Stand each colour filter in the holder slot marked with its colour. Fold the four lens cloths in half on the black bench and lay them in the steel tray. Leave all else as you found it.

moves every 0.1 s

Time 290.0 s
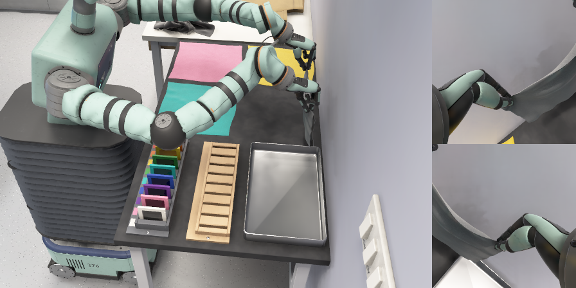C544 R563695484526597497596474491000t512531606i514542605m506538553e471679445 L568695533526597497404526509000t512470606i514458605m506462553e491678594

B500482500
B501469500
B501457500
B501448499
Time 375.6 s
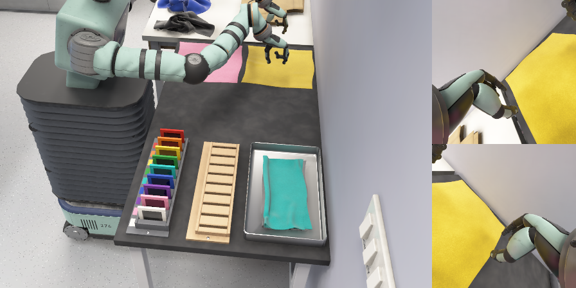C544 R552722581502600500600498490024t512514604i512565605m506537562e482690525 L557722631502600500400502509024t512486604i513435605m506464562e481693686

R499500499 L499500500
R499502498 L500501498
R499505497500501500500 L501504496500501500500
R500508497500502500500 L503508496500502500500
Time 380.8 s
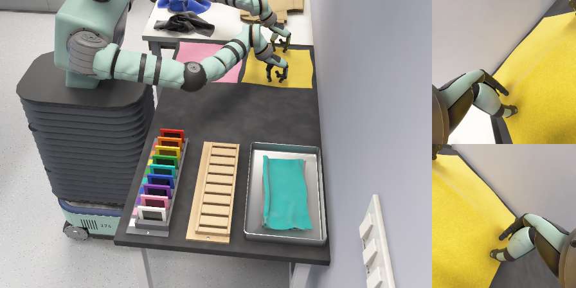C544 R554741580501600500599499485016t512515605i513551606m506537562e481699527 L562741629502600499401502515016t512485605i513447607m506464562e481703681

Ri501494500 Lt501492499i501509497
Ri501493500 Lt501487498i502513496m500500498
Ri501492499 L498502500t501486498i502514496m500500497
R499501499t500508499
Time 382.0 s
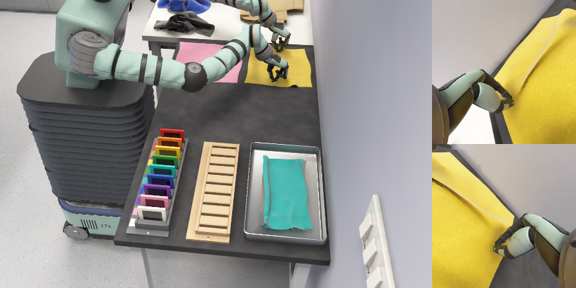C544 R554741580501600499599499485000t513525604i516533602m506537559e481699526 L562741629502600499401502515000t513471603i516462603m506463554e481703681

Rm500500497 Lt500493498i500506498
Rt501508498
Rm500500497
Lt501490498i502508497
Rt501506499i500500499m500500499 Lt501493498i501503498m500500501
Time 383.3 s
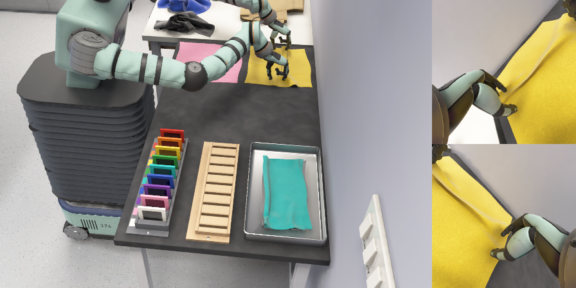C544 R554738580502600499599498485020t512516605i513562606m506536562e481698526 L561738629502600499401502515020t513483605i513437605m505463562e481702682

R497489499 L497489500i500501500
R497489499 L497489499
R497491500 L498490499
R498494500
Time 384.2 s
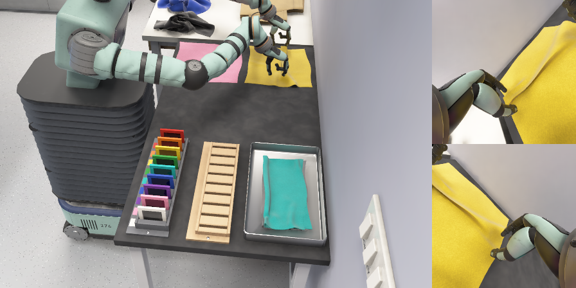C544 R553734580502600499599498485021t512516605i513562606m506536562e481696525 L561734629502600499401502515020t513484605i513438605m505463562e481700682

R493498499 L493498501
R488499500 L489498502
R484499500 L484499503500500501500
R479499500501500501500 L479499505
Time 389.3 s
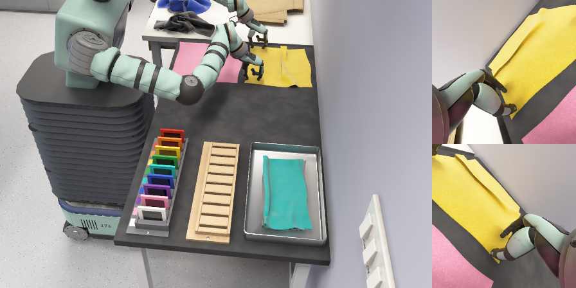C544 R533741583501600501599499488018t512517605i513558606m506536562e478704517 L540741635500600500401500512017t512481605i512438606m505464562e470701696

R500501499t500507500i500493500 Lt501495500i501507500
Rt500507499i500495499 Lt501495500i501502500
R499501499t500508499i500497499 Lt501495500
Lt500495500
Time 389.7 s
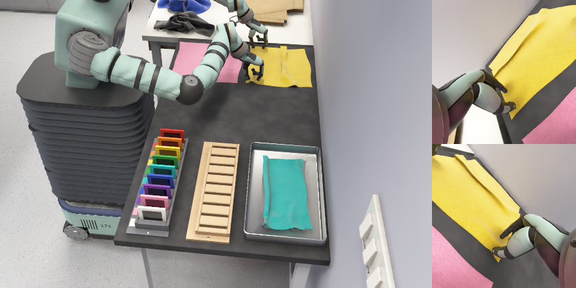C544 R533741583501600501599499488012t512521605i512556606m506537562e478704517 L540741635500600500401500512013t513477605i512439606m505464562e470701696

Lt500494499
Rt501503499i501495499 L499501499t500494499
Rt501507498i502491498m500500499 Lt500493499
Rt501512497i502488497m500500497
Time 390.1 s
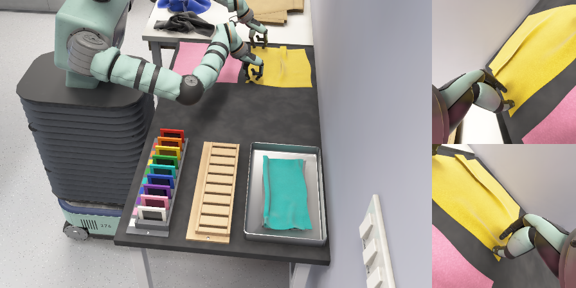C544 R533741583500600501599500488008t512523605i513551605m506537562e478704517 L540741635500600500401500512008t513472604i513438606m505464562e470701696

Ri501491497
Rm500500497 Lt500497500
Ri500497499m500500497 Lt500497500
R499500499 L498502499t500497500
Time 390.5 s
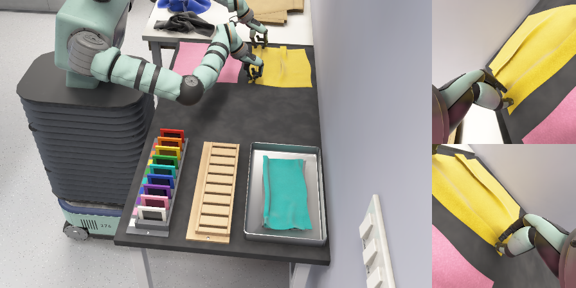C544 R533741583501600500599499488000t513531603i514544603m506537557e478705517 L540741635500600500401500512004t513468604i513438606m505464562e470701697

Rt501505498m500500497 Lt500496500
Ri501496499 L499501499
R500501499m500500498 Lt500496500
Rt500505499m500500498 Lt500494500
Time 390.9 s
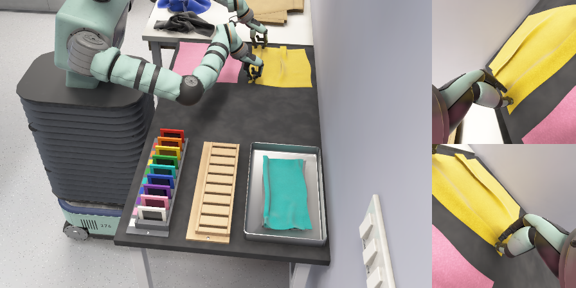C544 R533741583501600501599499488000t513531603i515543603m506537555e478705517 L540741635500600500401500512003t513467605i513438606m505464562e470701697

L499502499
Rt500506499m500501498 Lt500493499i500503499
Ri500496499 L500502500t500492497i500509498
Lt501487496i501513498m500500498
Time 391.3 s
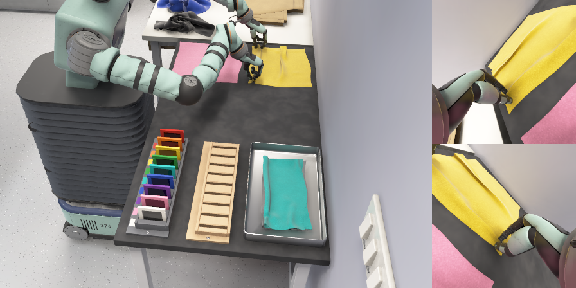C544 R533741583501600501599499488000t513531603i514544604m506538553e478705517 L540741635499600500401499512000t512464605i513444605m505464562e470701696

Rt500506498i500495498 Lt501486495i501512498m500500497
Rt501507498i501494498 Lt501487496i501509498
Lt501487496i501508498m500500497
hold
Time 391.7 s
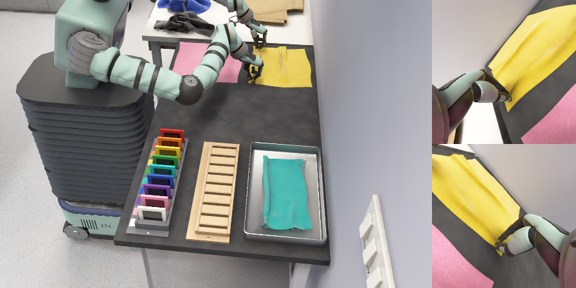C544 R533741583501600501599499488000t513531603i514543604m506538552e478705517 L540741635499600500401499512000t513461605i513448605m505463559e470701696

R499501499 Lm500500497
hold
hold
Lm500500497
hold
hold
Lm500500498
Lm500500498
Lm500500498
hold
Lm500500498
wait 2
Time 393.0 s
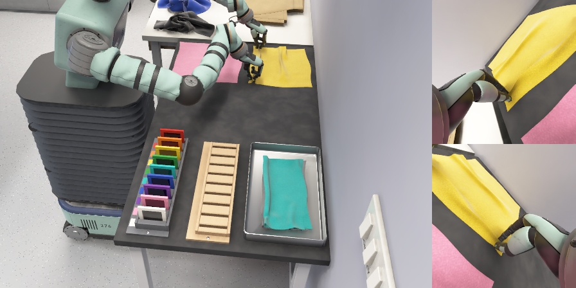C544 R533741583501600501599499488000t513531603i514543604m506538552e478705517 L540741635500600500401500512000t512460605i513448605m505461553e470701697

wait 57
R500499499 L500499500
R500497499 L500497499
R500494499 L500494499
R499491499 L499491499
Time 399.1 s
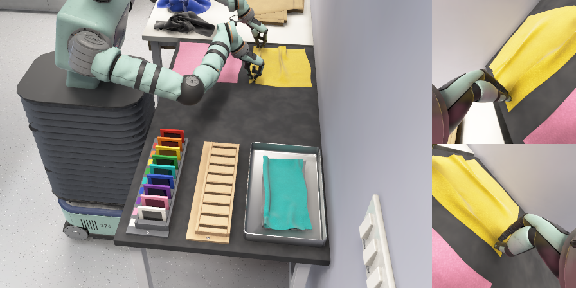C544 R534740583501600500599500488000t513531603i514543604m506538552e479704517 L540740635499600500401499512000t512460605i513448605m505461553e470701696

R499488499 L499488499
R500486499 L500486499
R500485500 L501485499
R500486500 L500485499
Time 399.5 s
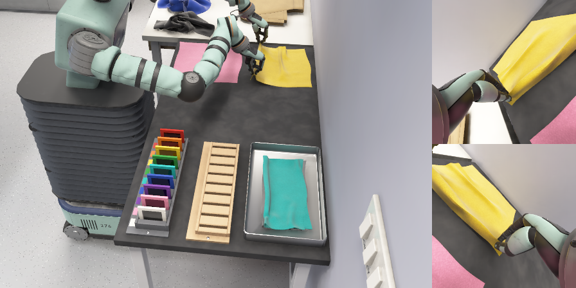C544 R534734583501600500599499488000t513531603i514543604m506538552e479701517 L541734635500600500401499512000t512460605i513448605m505461553e471698696

R500490499 L500490500
hold
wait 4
R499499500
hold
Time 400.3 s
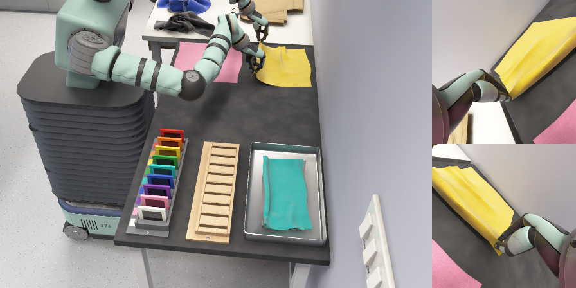C544 R534733583501600500599499488000t513532603i514543604m506538552e480700518 L541733635499600500401499512000t512460605i513448605m505461553e472697696

hold
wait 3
R499497499 L499496499
R501494499 L501493499
R503490498 L503490498
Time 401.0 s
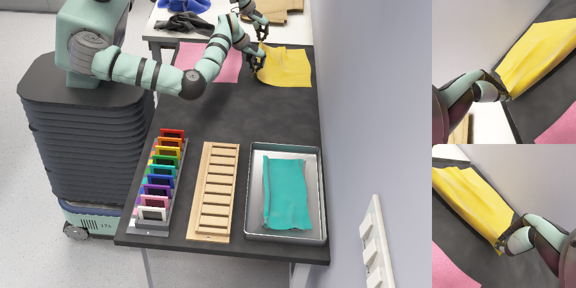C544 R535732583501600500599499488000t513532603i514543604m506538552e480700518 L542732635500600500401499512000t512460605i513448605m505461553e472696696

R505486498 L505486498
R507481498 L507480498
R509477498 L509476497500500499500
R510475498 L510475497
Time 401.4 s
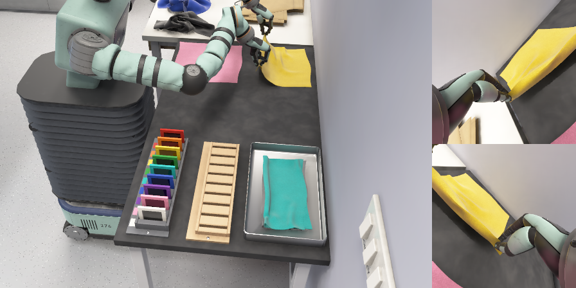C544 R539725582500600501599500488000t513532603i514543604m506538552e481695519 L545724635500600500401500512000t512460605i513448605m505461553e475693694

R510475497 L509475497
R509475497 L509475497
R508475497499500500500 L508475497
R507474497 L507474497
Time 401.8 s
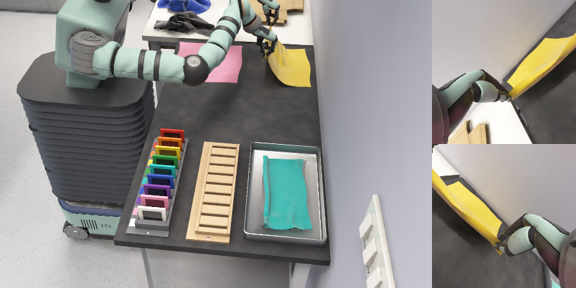C544 R543714582500600500599500488000t513532603i514543604m506538552e482689522 L550714634500600500401500512000t512460605i513448605m505461553e478688690

R506474496 L506474496500499499500
R505474496 L504473496
R505473496 L503473496
R504474495 L502473495
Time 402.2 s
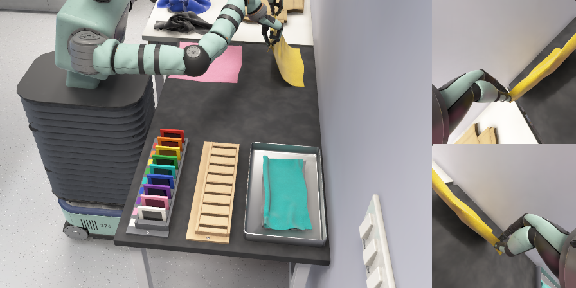C544 R547703580500600500599500489000t513532603i514543604m506538552e483682524 L552703632500600500401500512000t512460605i513448605m505461553e481683687

R502474495 L502473495500499500500
R501473494500499500500 L500473494
R499474492 L498474492
R496476489 L495476488
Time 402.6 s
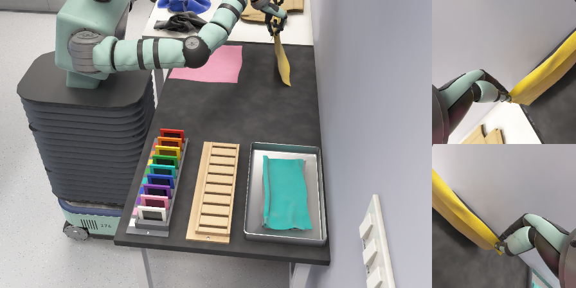C544 R548692578500600500599500489000t513532603i514543604m506538552e483675524 L553692630500600500401500511000t512460605i513448605m505461553e483677683

R493478485500499499500 L492478485500499500500i501509497
R490481483 L489481484
R487485481 L486485482
R486488480 L484488480
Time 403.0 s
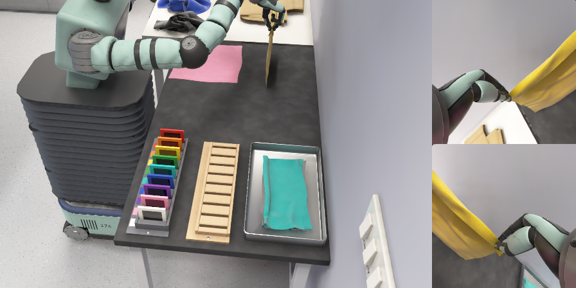C544 R544684571501600500600499490000t513532603i514543604m506538552e482672517 L549684623500600500400500510000t512460605i513448605m505461553e485671679

R485490480500499501500 L484490480500499500500
R484491480 L484491480
R484493479 L484493480
R484495478 L483495479
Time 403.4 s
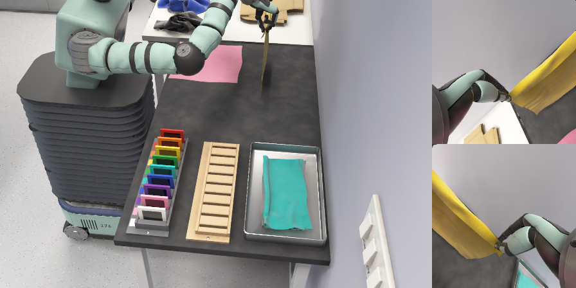C544 R538681562501600500600499491000t513532603i514543604m506538552e479671507 L543681614500600500400500509000t512460605i513448605m505461553e486667676

R484497478 L483497479
R484498479 L484498478
R484499480 L485499479
R487500483 L486500483
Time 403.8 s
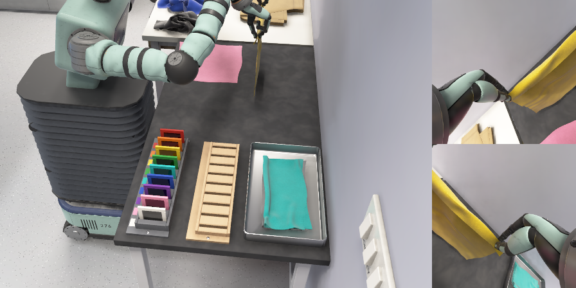C544 R531681553501600500600499491000t513532603i514543604m506538552e475671496 L536681605500600500400500509000t512460605i513448605m505461553e487664672

R490499486 L489499487
R492499491 L493499492
R495499495 L495499495
hold
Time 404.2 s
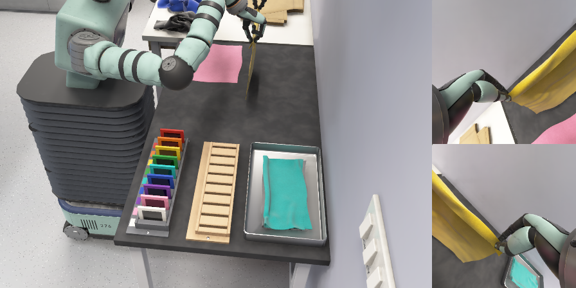C544 R528681548500600500600500491000t513532603i514543604m506538552e473671492 L533681600500600500400500509000t512460605i513448605m505461553e488663669

hold
hold
hold
hold
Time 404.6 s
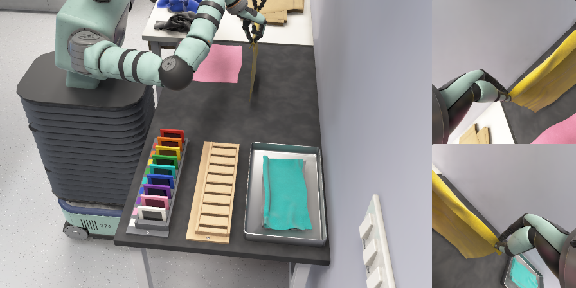C544 R528681548500600500600500491000t513532603i514543604m506538552e473671492 L533681600500600500400500509000t512460605i513448605m505461553e488663669

R498498501
hold
hold
hold
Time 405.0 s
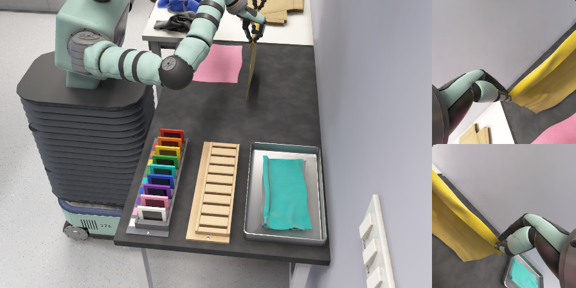C544 R528681548500600500600500491000t513532603i514543604m506538552e473670492 L533681600500600500400500509000t512460605i513448605m505461553e488663669

L498499500
hold
hold
hold
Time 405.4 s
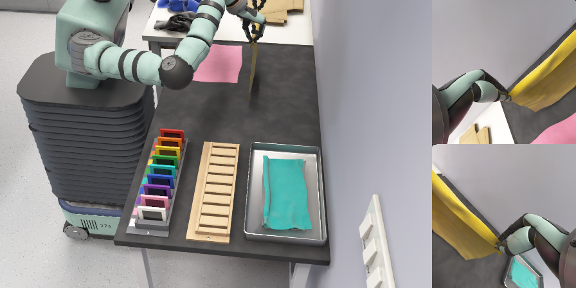C544 R528681548500600500600500491000t513532603i514543604m506538552e473670492 L533681600500600500400500509000t512460605i513448605m505461553e488663669

hold
hold
hold
hold
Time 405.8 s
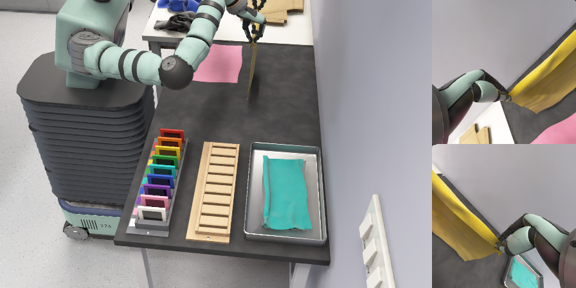C544 R528681548500600500600500491000t513532603i514543604m506538552e473670492 L533681600500600500400500509000t512460605i513448605m505461553e488663669

hold
hold
hold
hold
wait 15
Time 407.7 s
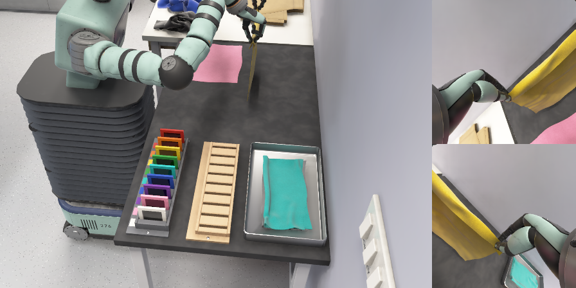C544 R528681548500600500600500491000t513532603i514543604m506538552e473670492 L533681600500600500400500509000t512460605i513448605m505461553e488663669

R499500500 L499500501
R500502500 L500502501
R500505501 L501505500
R501508500 L501508500e503512498
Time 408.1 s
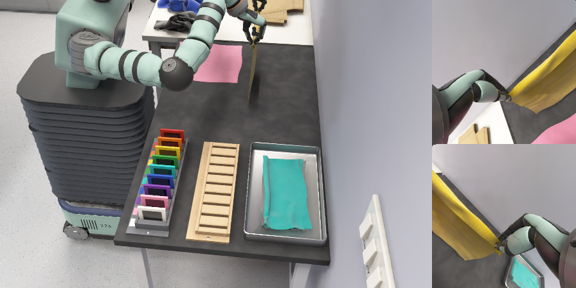C544 R529683548500600500600500491000t513532603i514543604m506538552e473672492 L533683600500600500400500509000t512460605i513448605m505461553e488664670

R504511500 L504511500
R507513500501499499500 L507513500500499499500
R509513499 L509513500
R511512499500500499500e504518506 L511512499500500499500
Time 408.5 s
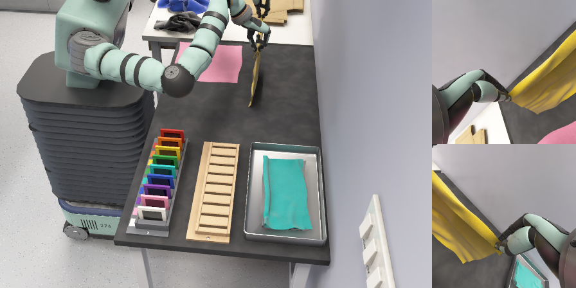C544 R533689548501600500600499492000t513532603i514543604m506538552e473677492 L537690600501600500400501508000t512460605i513448605m505461553e489669669

R512511499e505517507 L512511499500500498500
R511510499500500498500 L512511500
R511511499 L512511499499500498500
R511510499500500498500 L511510499
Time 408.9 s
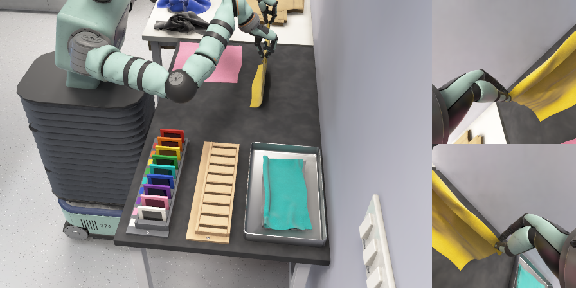C544 R539695547502600500600498492000t513532603i514543604m506538552e475683494 L543695600503600499400503508000t512460605i513448605m505461553e490675668

R511510499 L511511499
R512511499 L511510499500500498500
R512511499500500498500 L512511499
R512511499 L512511499500500498500
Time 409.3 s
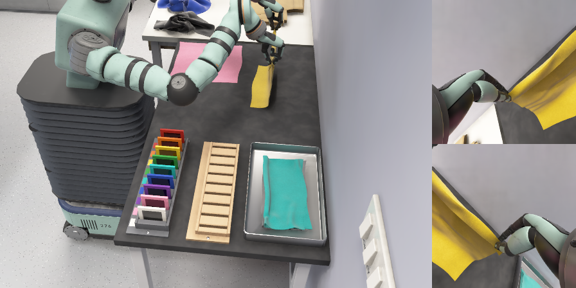C544 R545701547504600500600496492000t513532603i514543604m506538552e475687496 L549701599504600500400504508000t512460605i513448605m505461553e491679666

R512511499500500498500 L512511499
R511510499 L511511499
R511511499499500498500 L511510499500500498500
R512511499 L512510499
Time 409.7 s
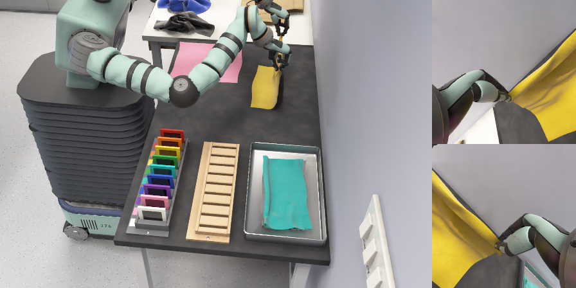C544 R551706546506600499600494492000t513532603i514543604m506538552e476691498 L555706599506600500401506508000t512460605i513448605m505461553e492683664

R512511499500500498500 L512511499500500498500
R511511499 L512511499
R511511499500500498500 L511511499499500498500
R512510499 L511511499
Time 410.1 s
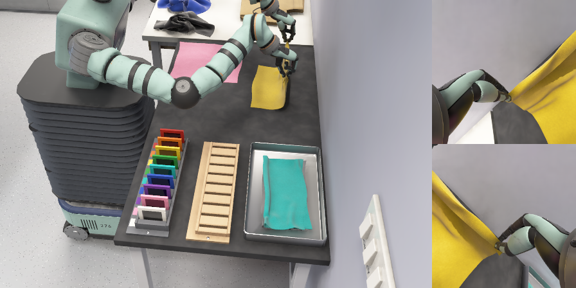C544 R557712546508600500599492492000t513532603i514543604m506538552e477694500 L561712598508600499401508508000t513460605i513448605m505461553e492686661

R511510499500500498500 L512511499500500498500
R511510499 L511510499
R509509499 L509508499
R507506500500501498500 L507506499
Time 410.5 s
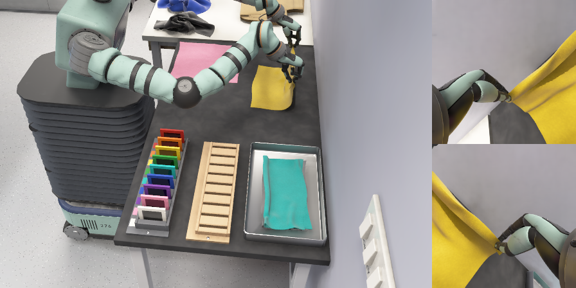C544 R562717546509600500599491492000t513532603i514543604m506538552e477695503 L566717598509600500401509508000t513460605i513448605m505461553e492689658

R504504500 L504503500500500498500
R501501500 L502501500
R500499500
hold
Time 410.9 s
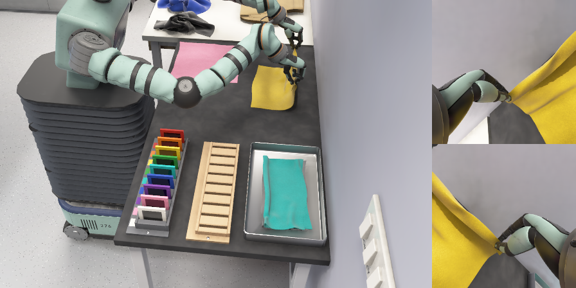C544 R563718546510599500599490491000t513532603i514543604m506538552e478696504 L568718598511599500401511508000t513460605i513448605m505461553e493689657

hold
hold
hold
hold
hold
hold
hold
hold
hold
hold
R498499500
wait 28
R497498500 L497499501
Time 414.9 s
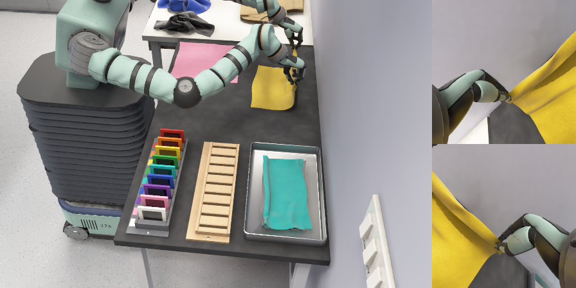C544 R563718546511599500599489491000t513532603i514543604m506538552e477696504 L568718598511599500401511508000t513460605i513448605m505461553e493690657

R496499500 L496500501500500501500
R494500501500500501500 L494501501
R491502501 L492502501500501501500
R488503501500501501500 L490503501
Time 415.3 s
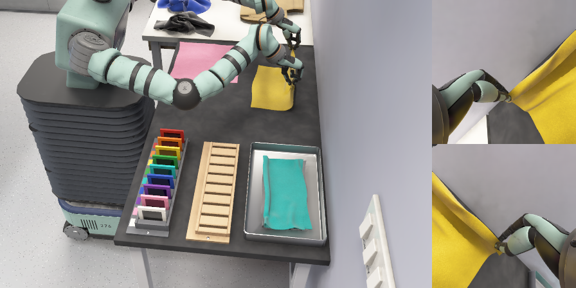C544 R561719546510600500599490491000t513532603i514543604m506538552e477697502 L566719598510600499401510509000t513460605i513448605m505461553e492690659

R487504501500501502500 L488504501500501502500
R486504501500501502500 L488504501500501502500
R486504501500501502500 L488504501500501502500
R486504502 L487505502500502502500
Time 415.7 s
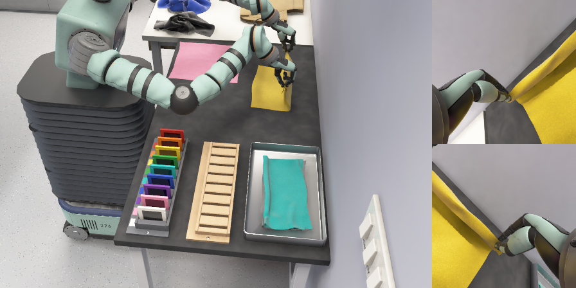C544 R555721546507600499599493490000t513532603i514543604m506538552e475699500 L561722598507600499401507510000t513460605i513447605m505461553e491692662

R486504502500501502500 L487505501500502502500
R486504501 L488504501500501502500
R486505501500501502500 L488505501
R486506501 L488506501500500502500
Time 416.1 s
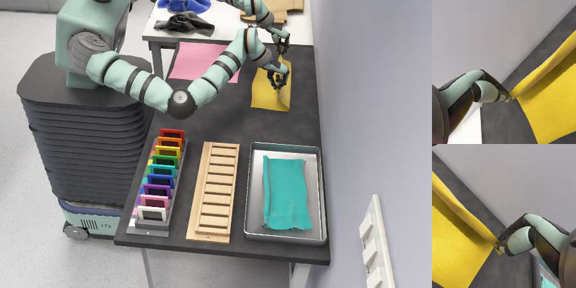C544 R550724547505600499599495488000t513532603i514543604m506538552e474702498 L556725599505600499401505512000t513460605i513448605m505461553e490694665

R487506501500500501500 L488506501
R487506501500500502500 L488506501500501501500
R486506501 L489506501500501501500
R487506501500501501500 L489505502500500502500
